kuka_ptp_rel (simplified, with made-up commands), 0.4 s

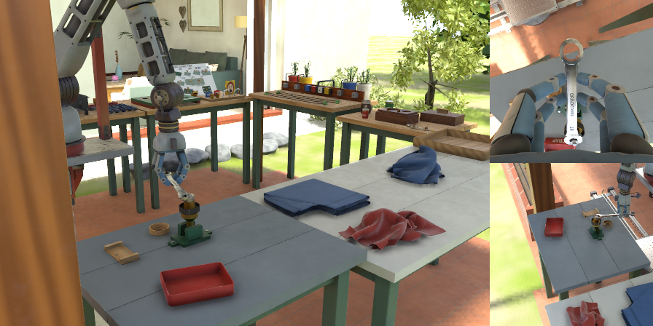R joints -33 30 133 0 16 -42, 520 214 132, 0 0 -100, 26 96 0, 12, tips 18 -13 146, 18 15 146, -18 15 146, -18 -14 146. Torso joints 556. Camera 1692 -491 590, -73 62 -29, 65 76 0

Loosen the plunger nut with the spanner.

PTP_REL {A1 0.75, A2 0.38, A3 -1.13, A4 0.03, A5 0.75, A6 -0.77}
GRIP(0.0)
